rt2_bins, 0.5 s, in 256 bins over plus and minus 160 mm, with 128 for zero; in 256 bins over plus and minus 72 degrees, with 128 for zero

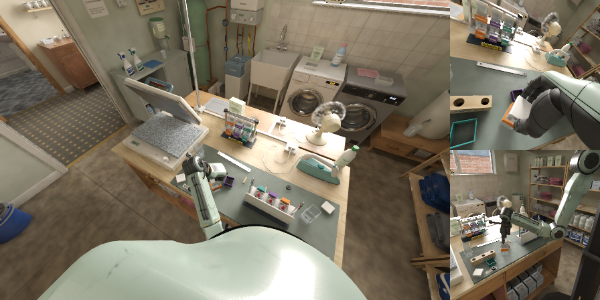R 434 321 166, -4 14 -99, 85 -52 -11, 49, tips 19 20 149, 31 89 150, 8 88 150, -14 52 67. Base. Camera 95 40 944, 54 33 -78, 53 -85 0

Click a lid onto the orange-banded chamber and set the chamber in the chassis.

0 129 125 124 121 126 128 179 128 128 128 128 128 128 128 128 128 128 128 128 128 128 128
